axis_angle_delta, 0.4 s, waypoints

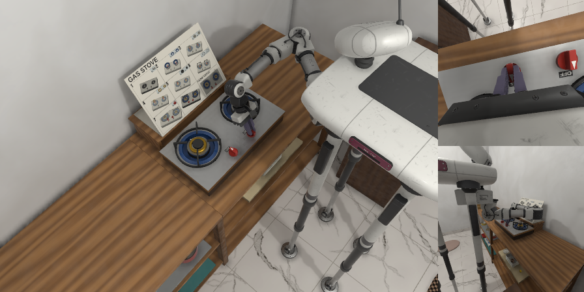R 469 160 918, -40 -2 -92, -9 100 1, 12. Base. Camera -152 835 2263, 42 -33 -85, -69 -72 -6

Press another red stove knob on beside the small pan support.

position: 0.0 0.0 -0.9; rotation: -0.91 -0.34 0.23 0.1; gripper: 0.0
base: 0.0 0.0 0.0
